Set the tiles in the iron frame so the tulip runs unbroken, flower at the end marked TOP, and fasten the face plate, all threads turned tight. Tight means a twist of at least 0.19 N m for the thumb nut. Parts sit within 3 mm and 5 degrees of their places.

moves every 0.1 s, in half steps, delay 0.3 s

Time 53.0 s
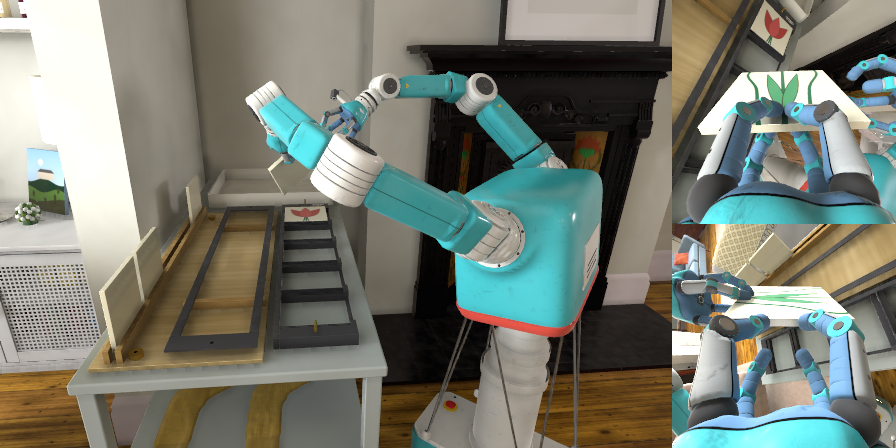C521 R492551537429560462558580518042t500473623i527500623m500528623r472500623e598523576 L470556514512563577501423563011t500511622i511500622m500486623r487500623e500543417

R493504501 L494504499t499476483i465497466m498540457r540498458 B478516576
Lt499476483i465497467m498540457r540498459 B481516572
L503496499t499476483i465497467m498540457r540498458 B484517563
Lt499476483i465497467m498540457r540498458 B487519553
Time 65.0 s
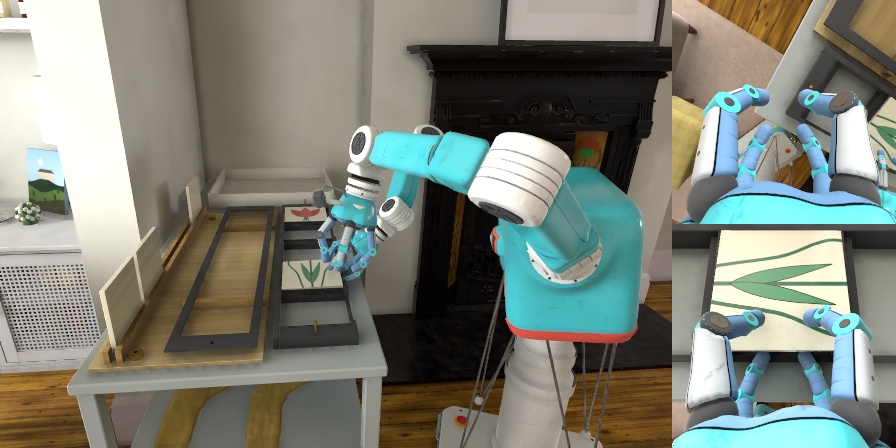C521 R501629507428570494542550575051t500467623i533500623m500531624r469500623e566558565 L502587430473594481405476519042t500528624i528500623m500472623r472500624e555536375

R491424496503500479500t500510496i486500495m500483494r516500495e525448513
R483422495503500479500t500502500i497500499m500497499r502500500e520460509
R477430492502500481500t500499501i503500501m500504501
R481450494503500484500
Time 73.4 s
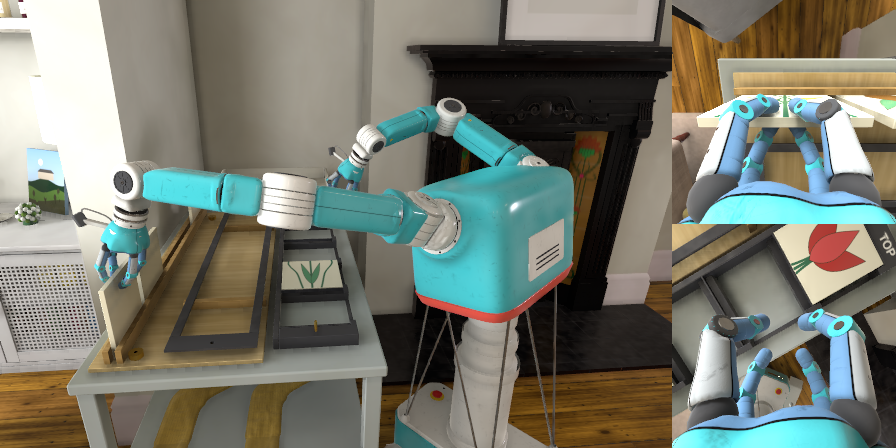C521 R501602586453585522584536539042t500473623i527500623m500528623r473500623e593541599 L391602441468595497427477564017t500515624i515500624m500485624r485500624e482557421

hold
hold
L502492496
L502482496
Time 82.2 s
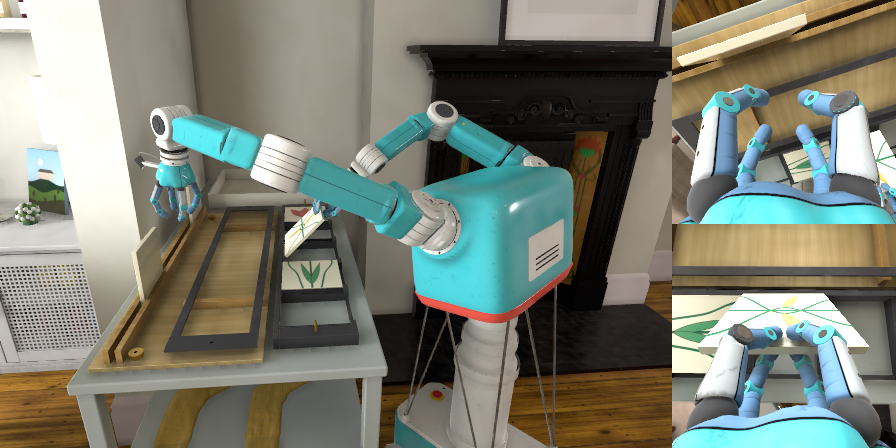C521 R488603545431572493543549575010t500489622i512500622m500512623r488500622e583542584 L403585490484598511442482579041t500527623i528500623m500472623r472500623e477545442

L478518486496486509500
hold
hold
hold
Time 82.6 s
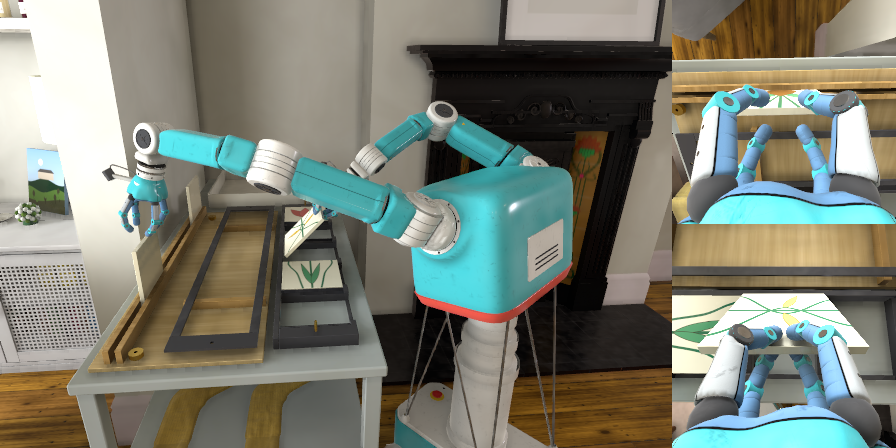C521 R488604545431572493544549575010t500489622i512500622m500512623r488500622e583542584 L386592485471596497426480565041t500527623i528500623m500472623r472500623e472550456

hold
hold
L513502495
R504498495 L513502495
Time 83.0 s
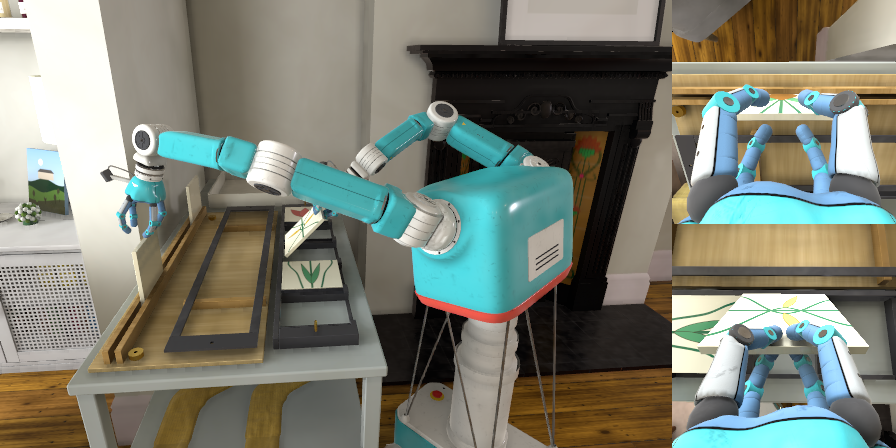C521 R488603545431572493544550575010t500489622i512500622m500512623r488500622e583542584 L385592485471596497426479564041t500527623i528500623m500472623r472500623e472551458

hold
R503498497
L514502493499498502500
hold
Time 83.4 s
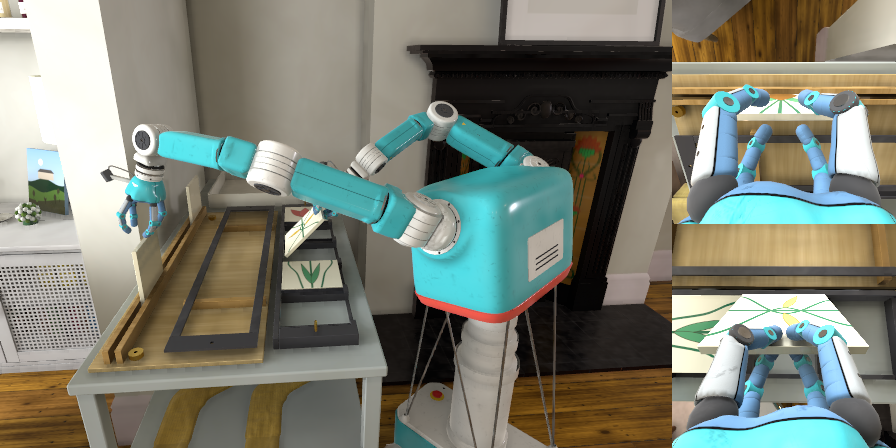C521 R488603545431572493544550575010t500489622i512500622m500512623r488500622e583542584 L385592485471596497426479564041t500527623i528500623m500472623r472500623e472551458

L512502492
R502498495502502501500
R501502494
R499510493
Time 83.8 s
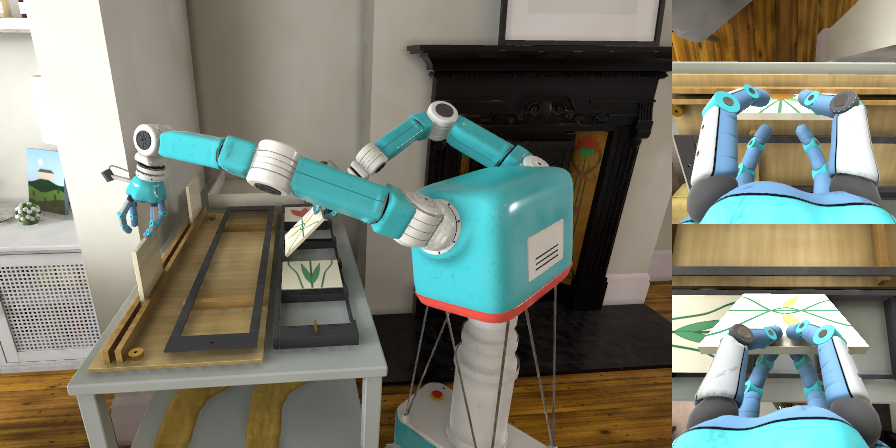C521 R488603545431572493544550575010t500489622i512500622m500512623r488500622e583542584 L385592485470595497426479564041t500527623i528500623m500472623r472500623e472550457

R498514495
R498516495
R500514496t500515491i477500485m500476485r524500484
R502512496t500500499i499500500m500499500r501500500
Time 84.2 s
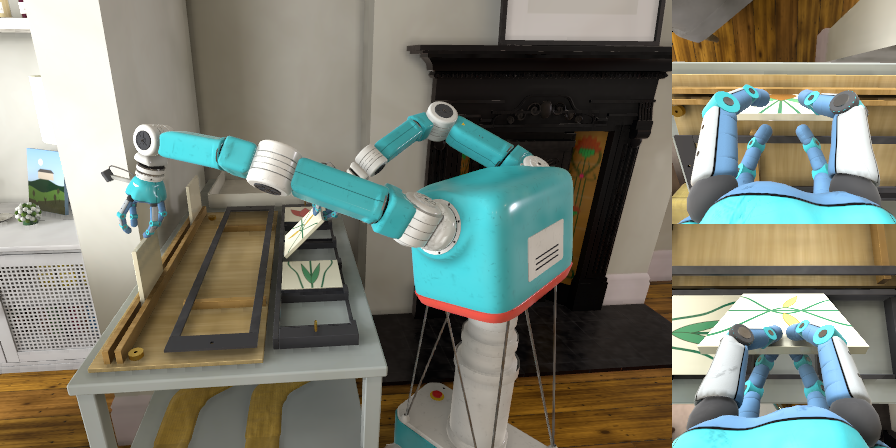C521 R487605545431572494544549575010t500489622i512500622m500512623r488500622e583542584 L385592485470595496426479564041t500527623i528500623m500472623r472500623e472550458

R503508497t500499500i501500500m500501500r499500500
R504508495t500498500i503500500m500503500r497500500
R511514496t500497499i503500499m500503499r497500499
R517520496499500502500t500492500i508500500m500509500r492500500
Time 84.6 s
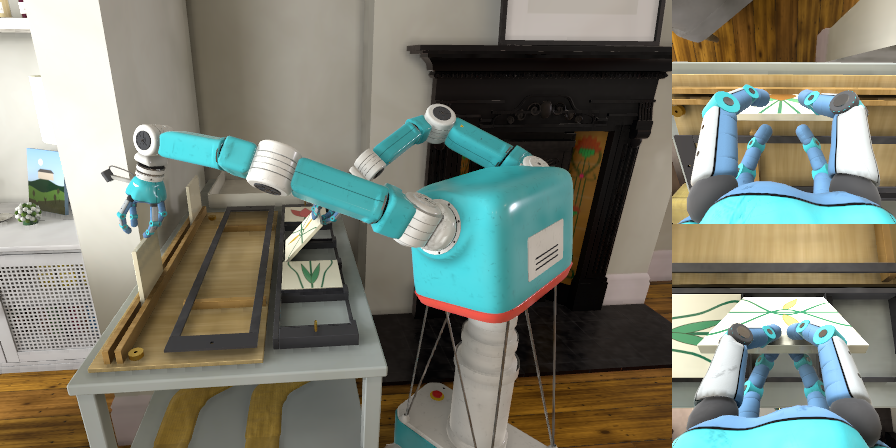C521 R487607545430572494544549575013t500486623i514500623m500513623r486500623e582544583 L385592485470595496426479564041t500527623i528500623m500472623r472500623e472550458

R520526498t500482500i517500500m500519500r482500500
R520534498t500484501i516500501m500522499r479500499
R519542497m500519498r481500498
R517550496m500513498r487500498
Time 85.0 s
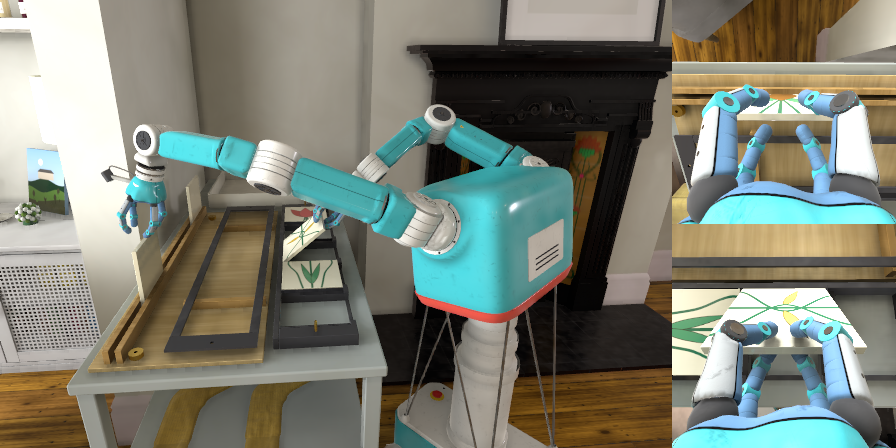C521 R489610545430571494544550575026t500480622i519500622m500520623r480500623e582545584 L385592485470595496426479564041t500527623i528500623m500472623r472500623e472550458

R514552497r492500499e492542523
R510552498m500503500r497500500e488546517
R504546495i501500500m500499501r501500501
R502534496m500497501r503500501
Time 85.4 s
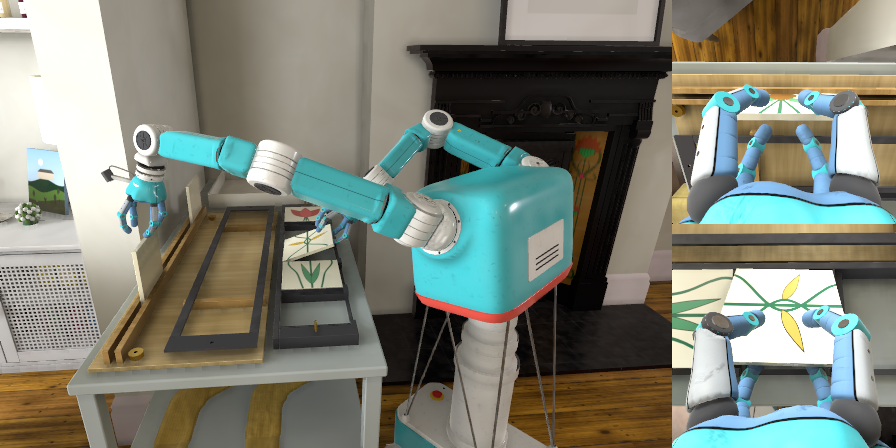C521 R492620545429571494543550575061t500467623i532500623m500541621r459500621e581549587 L385592485470595496426479564041t500527623i528500623m500472623r472500623e472550458

R497522497m500494501r505500501e496542520
R498518495m500492501r507500501e497546523
R498518495m500492501r508500501e496542518
R499514497m500492500r508500501
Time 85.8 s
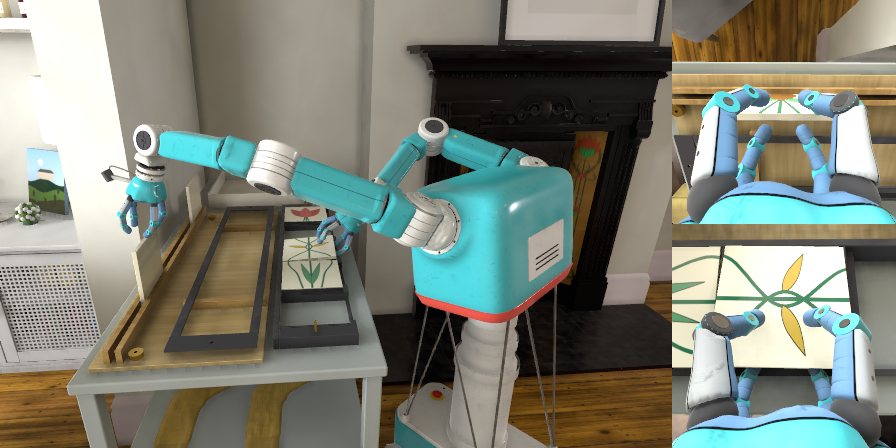C521 R493628545429571494543550575063t500467623i533500623m500543622r458500622e579555588 L385592485470595496426479564041t500527623i528500623m500472623r472500623e472550458

R503508497m500493500r508500500
R512500499m500493500r507500500
R519494497r506500500
R527492499r505500499
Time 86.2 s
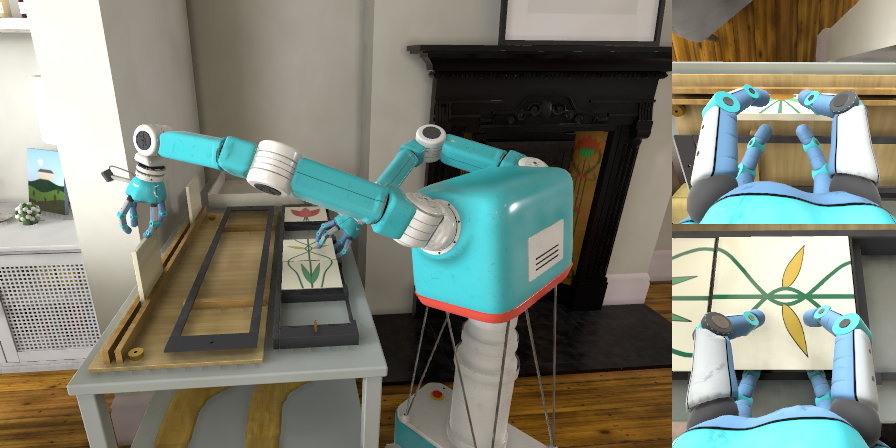C521 R492631545430571494543550575056t500467623i533500623m500536623r463500624e578560590 L385592485470595496426479564041t500527623i528500623m500472623r472500623e472551458

R529486499m500497499
R531480498m500498499r502500499
R528470497502500496500t500505500i495500500
R519458497502500490500e516462503
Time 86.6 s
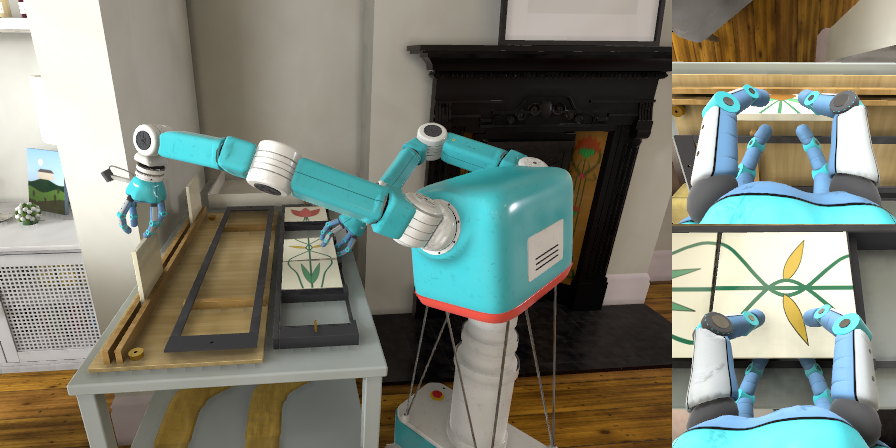C521 R496630545429571494544550575051t500467623i533500623m500531624r468500624e580559592 L385592485470595496426479564041t500527623i528500623m500472623r472500623e472550458

R506442496503500484500t500502500i497500500
R495428496503500479500t500508497i488500496m500487496r513500496
R487424494501500478500t500501500i498500500m500498500r503500500
R481426494501500478500t500507498i490500497m500492498r509500498
